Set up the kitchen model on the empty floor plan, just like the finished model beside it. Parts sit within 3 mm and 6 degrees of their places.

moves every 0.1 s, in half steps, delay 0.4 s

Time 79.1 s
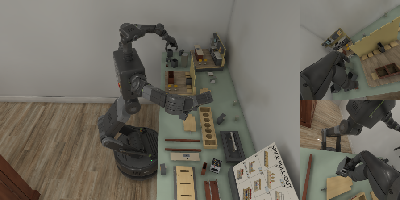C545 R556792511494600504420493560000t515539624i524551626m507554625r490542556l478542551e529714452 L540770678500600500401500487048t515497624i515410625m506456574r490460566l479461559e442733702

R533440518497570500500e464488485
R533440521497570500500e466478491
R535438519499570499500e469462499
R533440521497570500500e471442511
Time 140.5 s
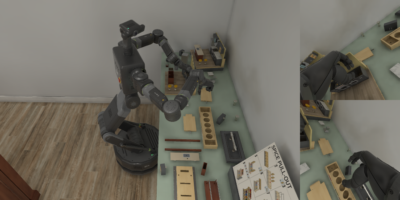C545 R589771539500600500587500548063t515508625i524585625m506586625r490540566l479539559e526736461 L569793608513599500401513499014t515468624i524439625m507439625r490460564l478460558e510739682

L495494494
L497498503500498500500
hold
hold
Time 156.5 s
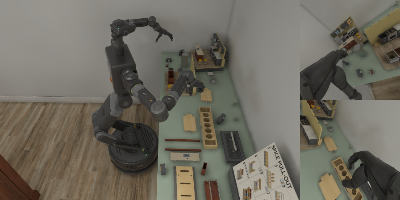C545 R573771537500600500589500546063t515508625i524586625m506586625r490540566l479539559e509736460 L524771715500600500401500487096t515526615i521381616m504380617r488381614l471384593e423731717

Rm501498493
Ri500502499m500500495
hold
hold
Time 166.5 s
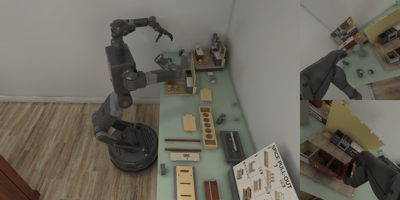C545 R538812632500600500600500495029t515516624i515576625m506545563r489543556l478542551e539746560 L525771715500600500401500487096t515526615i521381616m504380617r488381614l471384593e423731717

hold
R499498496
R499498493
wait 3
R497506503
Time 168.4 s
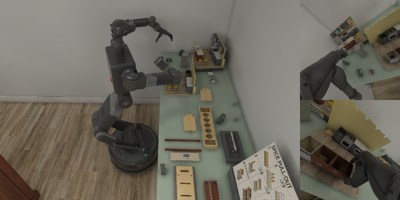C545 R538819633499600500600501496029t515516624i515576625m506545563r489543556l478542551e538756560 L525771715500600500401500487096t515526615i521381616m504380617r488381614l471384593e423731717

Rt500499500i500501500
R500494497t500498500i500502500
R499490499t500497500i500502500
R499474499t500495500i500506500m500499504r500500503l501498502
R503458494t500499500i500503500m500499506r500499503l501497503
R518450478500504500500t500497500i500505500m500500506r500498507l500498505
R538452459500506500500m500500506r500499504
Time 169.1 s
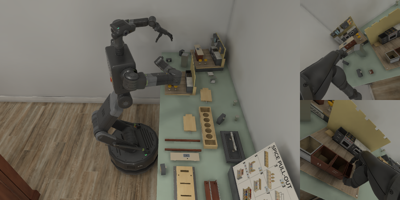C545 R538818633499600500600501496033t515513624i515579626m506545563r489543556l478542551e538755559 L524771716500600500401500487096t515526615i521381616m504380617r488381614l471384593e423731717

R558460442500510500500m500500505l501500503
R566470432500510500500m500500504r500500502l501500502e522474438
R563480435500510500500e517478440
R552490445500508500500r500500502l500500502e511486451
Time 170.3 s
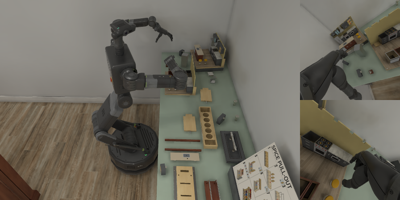C545 R558806614499600501599501486041t515508624i515585626m506544574r490541565l478539559e545747539 L525771716500600500401500487096t515526615i521381616m504380617r488381614l471384593e423731717

B506501526
B510501539
B514502551
B516502561
B518503570
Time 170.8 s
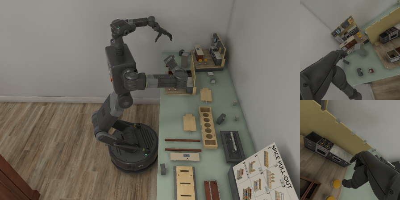C545 R557806616499600501599501488041t515508624i515585626m506544574r490540566l478539559e546747540 L522771717500600500401500485096t515526615i521381616m504380617r488381614l471384593e422731717

B519502576
B520503579
B520503577
B519503574
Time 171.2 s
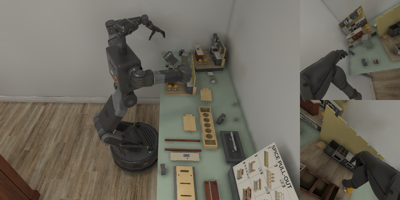C545 R556806633499600500600501501041t515508624i515585626m506544574r490540566l478539559e555747557 L508771729500600500404500472096t515526615i521381616m504380617r488381614l471384593e408731715

B518502570
B516502563
B514502553
B511501542
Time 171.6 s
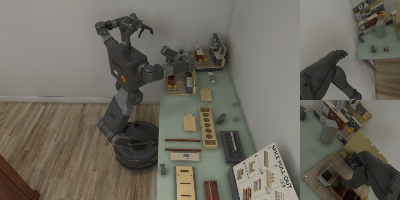C545 R548806664499600500597501526041t515508624i515585626m506544574r490540566l478539559e565747587 L478771745500600500414500449096t515526615i521381616m504380617r488381614l471384593e386731708

B508501529
B504500515
hold
hold
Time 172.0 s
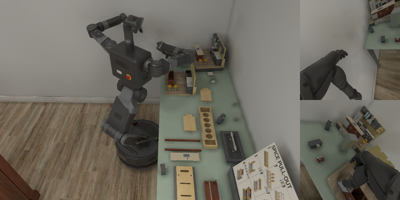C545 R538806684499600500591501542041t515508624i515585626m506544574r490540566l478539559e568747612 L454771751500600500424500435096t515526615i521381616m504380617r488381614l471384593e370731698

hold
hold
hold
R523484495
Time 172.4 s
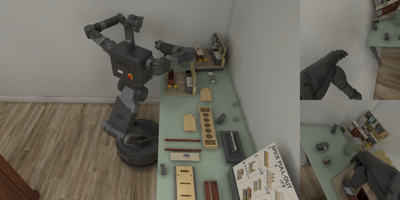C545 R535806689499600500589501546041t515508624i515585626m506544574r490540566l478539559e568747620 L449771752500600500427500432096t515526615i521381616m504380617r488381614l471384593e365731694

R548466490500502500500
R582444485500506500500
R601432482500510500500
R614422481500514500500e543454443
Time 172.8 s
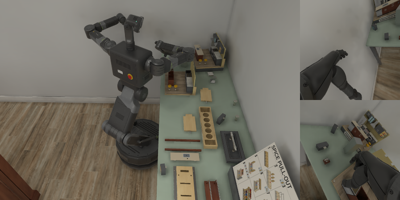C545 R535806688499600500589501546041t515508624i515585626m506544574r490540566l478539559e568747620 L449771752500600500427500432096t515526615i521381616m504380617r488381614l471384593e365731694

R615424479500516500500e535454447 L500496497
R618430479500518500500e530460450
R622442478500520500500e525472451
R631456478501522499500e521480455
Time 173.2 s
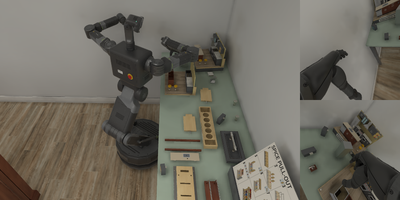C545 R549797687499600500591501543041t515508624i515585626m506544574r490540566l478539559e575742612 L449771752500600500427500432096t515526615i521381616m504380617r488381614l471384593e365731694

R632474477501522499500e517486462
R635498477499524499500
R632520477499522499500
R619552478499520499500
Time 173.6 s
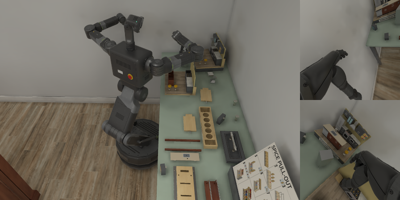C545 R575782682499600500596501529041t515508624i515585626m506544574r490540566l478539559e581734602 L449770752500600500427500432096t515526615i521381616m504380617r488381614l471384593e365731694

R602580480501516499500
R591602483501512499500
R582612485e497550503
R573614486501502499500e493548510
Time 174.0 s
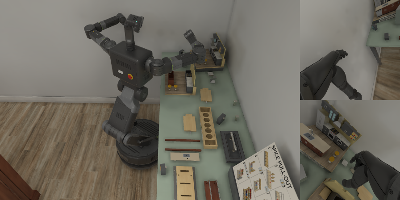C545 R602783679499600499599501514041t515508624i515585626m506544574r490540566l478539559e584734596 L449771752500600500427500432096t515526615i521381616m504380617r488381614l471384593e365731694

R567614486
R558602489
R551590490
R536566494501500499500
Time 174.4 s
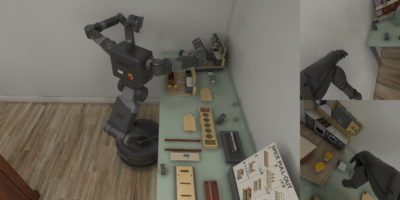C545 R618800676499600499600501508041t515508624i515585626m506544574r490540566l478539559e584743595 L449771752500600500427500432096t515526615i521381616m504380617r488381614l471384593e365731694

R524546496
R510524499
R506508497
hold
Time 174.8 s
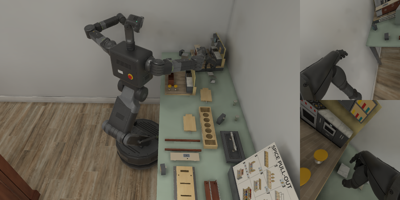C545 R632823673499600499600501507041t515508624i515585626m506544574r490540566l478539559e581752599 L449770752500600500427500432096t515526615i521381616m504380617r488381614l471384593e365731694

R499500499
hold
hold
hold
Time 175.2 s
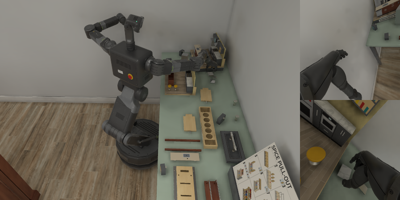C545 R634827673499600500600501507041t515508624i515585626m506544574r490540566l478539559e579756601 L449771752500600500427500432096t515526615i521381616m504380617r488381614l471384593e365731694

R500512497
R497526497t500502500i500498500
R496534496500500497500t500508500i500493500
R497528497t500511500i500489500
R499518496t500501500i500499500
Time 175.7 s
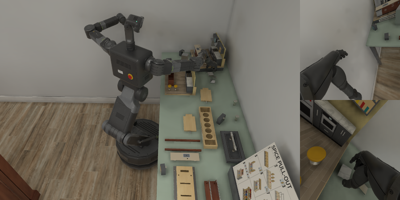C545 R634827673499600500600501507041t515508624i515585626m506544574r490540566l478539559e579756601 L449770752500600500427500432096t515526615i521381616m504380617r488381614l471384593e365731694

Rt500507499i500493499m500500499r500501499l501500499
Rt501514498i501486498m500500497r500500497l501501497
Rt501519496i502481496
Rm500500497r500500497l501500497
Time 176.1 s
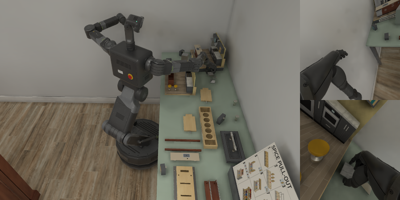C545 R634833673500600500600500507031t515515625i515579626m506544574r490540566l478539559e577759602 L449771752500600500427500432096t515526615i521381616m504380617r488381614l471384593e365731694

Rt501519496i502481496m500500497r500500497l501500498
Rm500500497l500500498
Rm500500497r500500497l500500498
Rm500500497l500500498
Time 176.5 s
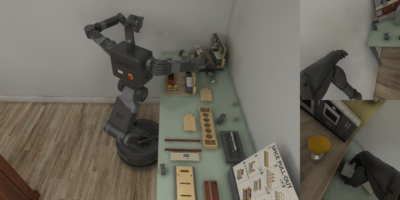C545 R633834673501600500600500507027t515518624i515576625m506544571r490540564l479540557e577760602 L449770752500600500427500432096t515526615i521381616m504380617r488381614l471384593e365731694

R499482499m500500497r500501497l500501498
R494456500e514472489
R479426506m500501497r500501498l500501499e522456479
R454402513500496500500e526446475
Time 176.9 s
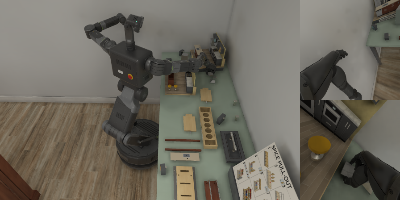C545 R633834673501600500600500507027t515518624i515575625m506544568r490540561l479540554e577760602 L449771752500600500427500432096t515526615i521381616m504380617r488381614l471384593e365731694

R433390519499490501500e522444474
R423382523499480501500r500501499l500501499e519442474
R419382525499474501500e515444478
R420384526500470500500e512446483
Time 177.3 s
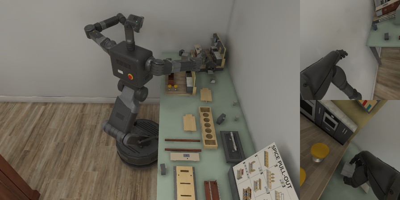C545 R632827674501600500600499507027t515518624i515575625m506544564r490541558l478541552e580755600 L449771752500600500427500432096t515526615i521381616m504380617r488381614l471384593e365731694

R417386526499468501500t502520496r499501499e506448492
R413388527499468501500e502450496
R403406531500464503500e497458506
R387438538500456500500e492472518
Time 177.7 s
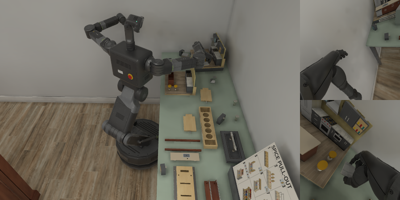C545 R618805678501600500598499518028t515518624i515575625m506545563r490542556l478542551e584744595 L449770752500600500427500432096t515526615i521381616m504380617r488381614l471384593e365731694

R376478540500450500500e491492522
R374516542500450500500e488508531
R379548538499458501500e483524538
R386566536499472501500e478532546
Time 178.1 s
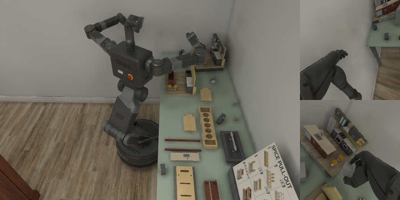C545 R601784684501600500592499539028t515518624i515575625m506545563r489542556l478542551e584735595 L449771752500600500427500432096t515526615i521381616m504380617r488381614l471384593e365731694

R396582532501484501500e473540550
R406596529501492501500
R430608522
R461622512
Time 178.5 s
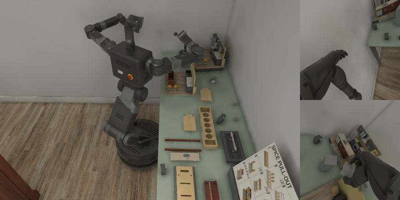C545 R576785693502600499574499567028t515518624i515575625m506545563r489542556l478542551e582735600 L449771752500600500427500432096t515526615i521381616m504380617r488381614l471384593e365731694

R486626502e477564516
R497618497e480556508
R502590496
R502570496
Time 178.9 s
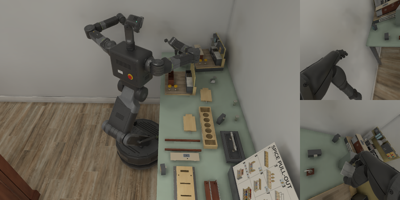C545 R557804699501600500569500573028t515518624i515575625m506545563r489542556l478542551e576745610 L449771752500600500427500432096t515526615i521381616m504380617r488381614l471384593e365731694

R500546497
R501530499
R500518497
hold
